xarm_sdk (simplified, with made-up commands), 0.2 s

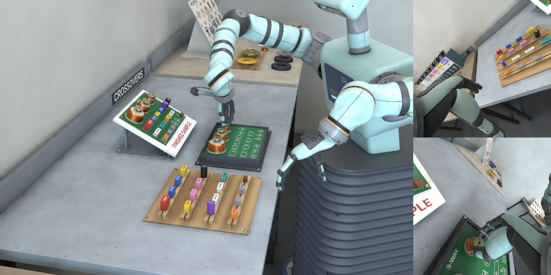R 469 -99 902, 0 0 -100, -63 -78 0, 17, tips 12 23 104, 18 52 105, 4 53 105. L 475 470 994, 0 0 -100, -100 1 0, 81, tips 13 10 103, 18 -89 104, 3 -90 105. Base. Camera 932 1358 1538, -24 -88 -41, -97 26 1
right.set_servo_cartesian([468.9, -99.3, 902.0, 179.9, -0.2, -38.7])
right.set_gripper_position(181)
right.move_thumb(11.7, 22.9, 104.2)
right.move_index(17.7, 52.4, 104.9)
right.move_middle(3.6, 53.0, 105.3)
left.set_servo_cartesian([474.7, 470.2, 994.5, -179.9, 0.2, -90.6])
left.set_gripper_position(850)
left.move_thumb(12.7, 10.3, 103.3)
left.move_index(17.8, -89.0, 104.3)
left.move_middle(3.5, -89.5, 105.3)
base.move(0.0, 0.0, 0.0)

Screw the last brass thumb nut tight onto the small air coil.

right.set_servo_cartesian([468.9, -98.2, 901.6, 179.8, -0.1, -43.7])
right.set_gripper_position(11)
right.move_thumb(16.9, 51.0, 93.1)
right.move_index(17.0, 34.8, 97.4)
right.move_middle(4.1, 41.2, 100.2)
left.set_servo_cartesian([475.0, 470.7, 994.1, -179.9, 0.2, -90.7])
